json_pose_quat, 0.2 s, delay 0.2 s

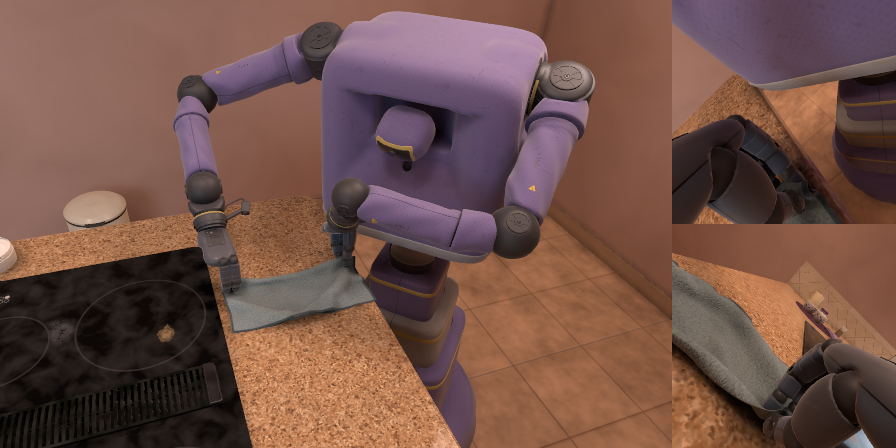R 499 -233 20, 19 18 -96, 68 68 26, 0, tips 17 26 105, 26 38 105, 7 38 105. L 316 -72 21, 15 15 -98, 69 69 21, 0, tips 17 -27 105, 26 -38 105, 7 -38 105. Camera 1125 265 732, -74 -33 -58, -43 90 3
{"right": {"position": [0.499, -0.233, 0.020], "rotation": [0.053, 0.380, 0.915, 0.123], "gripper": 0.000, "thumb": [0.017, 0.026, 0.105], "index": [0.026, 0.038, 0.105], "middle": [0.007, 0.038, 0.105]}, "left": {"position": [0.316, -0.072, 0.021], "rotation": [0.039, 0.381, 0.918, 0.098], "gripper": 0.000, "thumb": [0.017, -0.027, 0.105], "index": [0.026, -0.038, 0.105], "middle": [0.007, -0.038, 0.105]}}

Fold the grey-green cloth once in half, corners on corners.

{"right": {"position": [0.500, -0.233, 0.022], "rotation": [0.056, 0.380, 0.915, 0.124], "thumb": [0.019, 0.044, 0.099], "index": [0.026, 0.029, 0.099], "middle": [0.007, 0.035, 0.103]}, "left": {"position": [0.317, -0.070, 0.023], "rotation": [0.038, 0.381, 0.918, 0.098], "thumb": [0.019, -0.045, 0.099], "index": [0.026, -0.029, 0.099], "middle": [0.007, -0.035, 0.103]}}
